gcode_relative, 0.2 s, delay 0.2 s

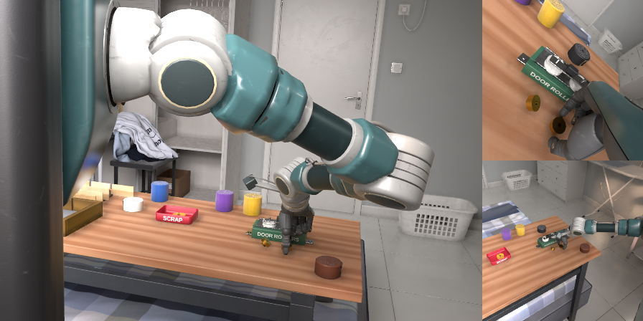R 545 -418 16, 0 0 -100, 94 -33 0, 21, tips 15 21 124, 15 72 125, 7 43 74, -10 40 66, -22 39 60. Camera -478 -177 432, 97 -11 -20, -10 -99 6

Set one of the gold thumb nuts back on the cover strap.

G91 G1 X0.0 Y0.0 Z0.0 A0.0 B0.0 C0.0 S14.1
M100 (thumb) -0.1 4.9 0.0
M100 (index) 0.0 -4.8 0.0
